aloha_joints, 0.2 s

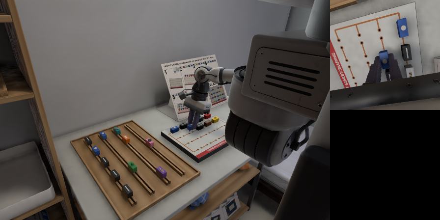R joints 90 93 -97 110 -79 78 -72, 625 -227 63, 1 20 -98, 100 0 1, 17. Torso joints 599. Base. Camera 96 345 522, 70 -56 -45, -61 -79 2
[1.567, 1.618, -1.700, 1.919, -1.383, 1.361, -1.251, 0.15, 0.599, 0.000, 0.000, 0.000]

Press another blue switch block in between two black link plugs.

[1.566, 1.608, -1.710, 1.911, -1.385, 1.359, -1.258, 0.00, 0.599, 0.000, 0.000, 0.000]
